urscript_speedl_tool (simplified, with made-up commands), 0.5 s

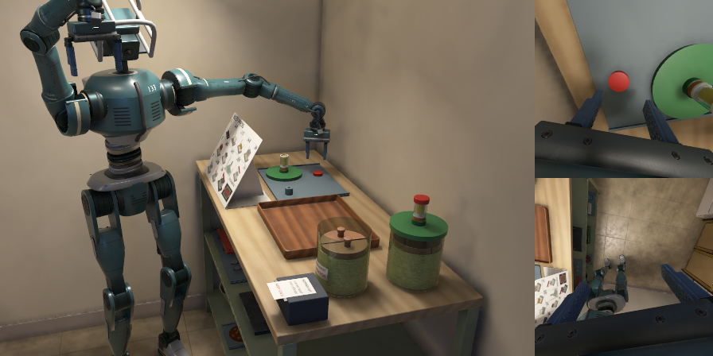R -447 248 1367, 0 100 0, -78 0 -63, 110. L 217 767 2138, 0 100 0, -98 0 18, 62. Base. Camera 1721, 0 38 93, 100 0 0

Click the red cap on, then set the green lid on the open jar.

right: speedl(in_tool([0.000, 0.000, 0.000, 0.00, 0.00, 0.00]), a=5)
right: rq_move(0)
left: speedl(in_tool([-0.004, -0.012, 0.067, 0.00, 0.00, 0.00]), a=5)
left: rq_move(111)
set_base([0.000, 0.000, 0.000])
